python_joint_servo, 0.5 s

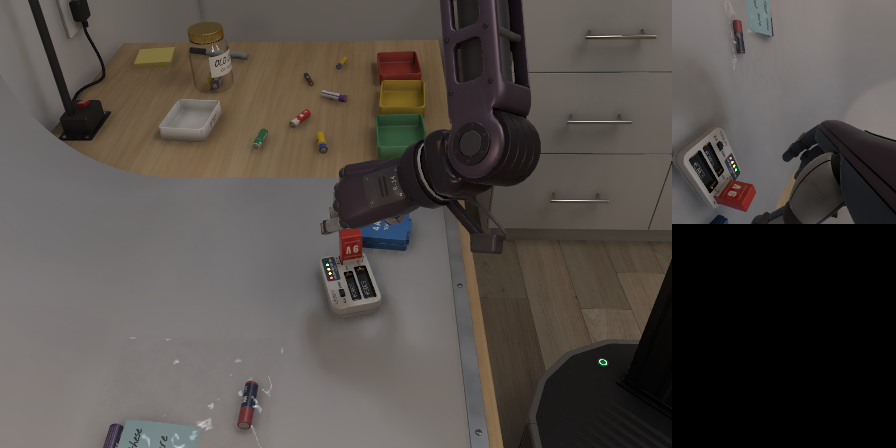R joints 80 26 -131 75 -131 81 -91, 521 -292 111, -31 -56 -77, 87 -49 0, 40, tips 13 3 104, 13 75 106, 5 36 62, -8 34 55, -18 32 50. Torso joints 784. Camera 893 115 547, -50 -60 -62, -75 66 -4
arm.servo_j([1.395, 0.452, -2.290, 1.305, -2.282, 1.409, -1.592])
arm.gripper.move(0.040)
arm.move_thumb(0.013, 0.003, 0.104)
arm.move_index(0.013, 0.075, 0.106)
arm.move_middle(0.005, 0.036, 0.062)
arm.move_ring(-0.008, 0.034, 0.055)
arm.move_little(-0.018, 0.032, 0.050)
torso.move(0.784)

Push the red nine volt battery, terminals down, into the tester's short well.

finish()
